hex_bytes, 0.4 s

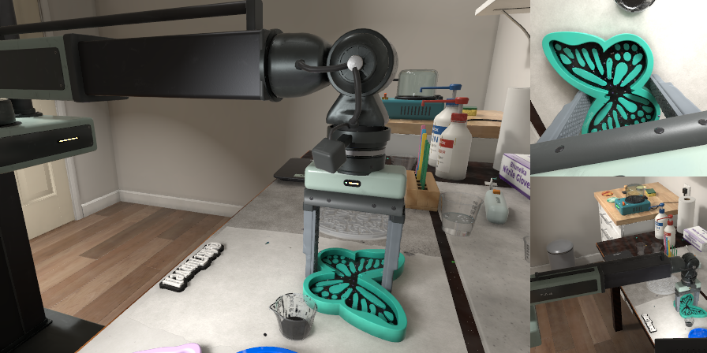R 106 243 384, 0 100 0, -93 0 36, 83. Camera 258, 0 28 96, 100 0 0

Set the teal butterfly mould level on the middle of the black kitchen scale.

8007FD70280080080045D
